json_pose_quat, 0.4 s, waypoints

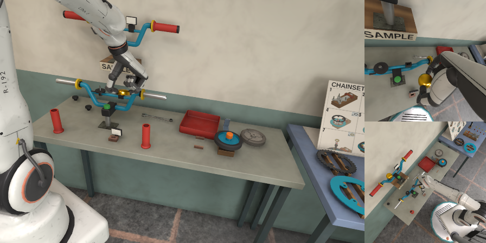R 539 208 988, -23 17 -96, 93 -26 -26, 28, tips 24 33 155, 23 99 156, 9 64 89, -15 60 79, -31 59 72. Base. Camera -29 -403 1377, 74 42 -52, 54 -83 10
{"arm": {"position": [0.539, 0.208, 0.988], "rotation": [0.136, -0.792, -0.594, 0.040], "gripper": 0.028, "thumb": [0.024, 0.033, 0.155], "index": [0.023, 0.099, 0.156], "middle": [0.009, 0.064, 0.089], "ring": [-0.015, 0.060, 0.079], "little": [-0.031, 0.059, 0.072]}, "base": [0.000, 0.000, 0.000]}

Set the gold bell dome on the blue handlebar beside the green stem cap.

{"arm": {"position": [0.555, 0.341, 0.998], "rotation": [0.105, -0.833, -0.523, -0.144], "gripper": 0.013, "thumb": [0.025, 0.047, 0.150], "index": [0.025, 0.086, 0.152], "ring": [-0.015, 0.061, 0.079], "little": [-0.030, 0.059, 0.073]}}
